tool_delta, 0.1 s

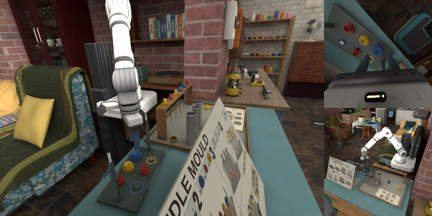R -114 331 481, 1 100 0, -44 1 90, 51. Base. Camera 416, -2 39 92, 100 5 0

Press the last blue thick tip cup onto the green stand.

R498500445500500500500 B500500500
